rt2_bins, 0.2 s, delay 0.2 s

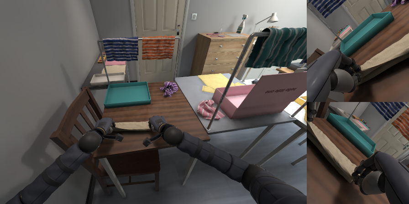R 548 -74 822, 35 10 -93, 90 23 36, 0, tips 15 50 120, 22 58 126, 3 55 125, -12 50 122, -28 52 109. L 578 145 821, 36 -4 -93, -93 10 -37, 0, tips 15 -52 119, 21 -60 127, 3 -54 125, -13 -49 122, -28 -50 110. Base. Head -9 40. Camera 135 -13 1359, 76 -12 -64, -16 -99 0

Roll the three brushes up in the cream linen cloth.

0 123 128 124 129 126 128 255 128 128 128 128 128 128 128 128 128 128 128 128 128 128 128 123 128 124 127 125 128 255 128 128 128 128 128 128 128 128 128 128 128 128 128 128 128 128 128 128 128 128
